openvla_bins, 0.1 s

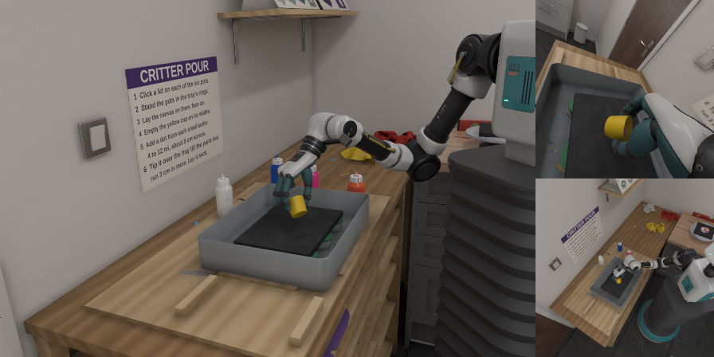R 70 66 1173, -2 98 18, -84 8 -54, 40, tips 16 18 124, 24 73 125, 6 72 125, -10 43 56, -22 42 50. Base. Camera 568, -4 -95 -32

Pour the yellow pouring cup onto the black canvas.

128 128 129 116 130 122 67 128 128 128 128 128 128 128 128 128 128 128 128 128 128 128 128 128 128
